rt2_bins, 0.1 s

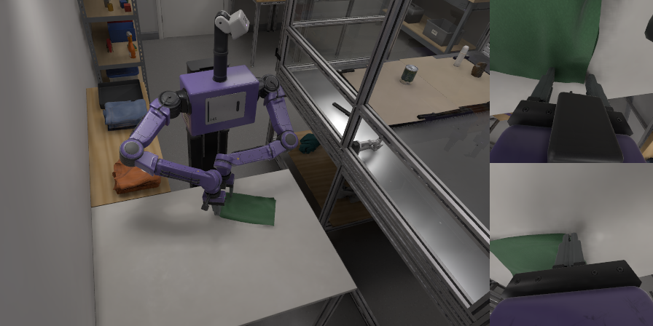R 447 -155 36, 9 13 -99, -54 -83 -16, 2. L 339 -80 17, 2 3 -100, -51 -86 -3, 62. Base. Camera 1357 -528 1329, -63 34 -70, 41 91 7

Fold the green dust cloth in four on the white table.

0 128 128 128 128 128 128 241 128 128 128 128 128 128 86 128 128 128
